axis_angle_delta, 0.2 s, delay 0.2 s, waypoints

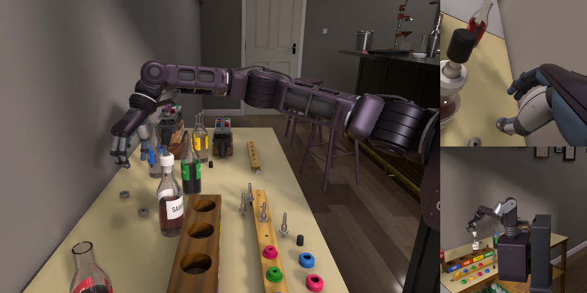R 507 -514 975, 1 5 -100, 94 35 2, 37, tips 12 14 104, 20 64 105, 5 64 105, -8 34 56, -17 33 50. Base. Camera 691 133 1245, -51 -79 -35, -84 55 -1

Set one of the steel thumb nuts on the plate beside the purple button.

position: -1.2 -2.5 -9.0; rotation: -0.27 0.43 -0.86 11.5; gripper: 3.7; thumb: 0.0 0.0 0.0; index: 0.0 0.0 0.0; middle: 0.0 0.1 0.0; ring: 0.0 0.0 0.0; little: -0.1 0.0 0.0
base: 0.1 0.0 0.0
